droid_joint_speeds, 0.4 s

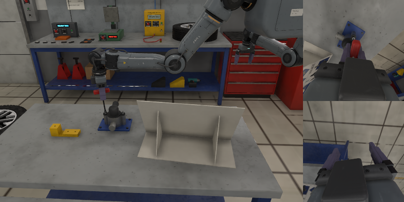R joints 15 -3 -8 91 -3 -100 11, 528 -170 1046, 9 1 -100, 0 -100 -1, 94. L joints 10 29 73 66 -10 -97 30, 204 784 1037, 0 0 -100, 100 9 0, 22. Torso joints 663. Base. Camera -866 709 1554, 87 -14 -47, -17 -98 -2

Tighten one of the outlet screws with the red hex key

[0.00, 0.00, 0.00, 0.00, 0.00, 0.00, 0.00, 0.00, -0.01, -0.04, 0.00, 0.06, 0.00, -0.02, 0.00, 1.00, 0.000, 0.000, 0.000, 0.000]
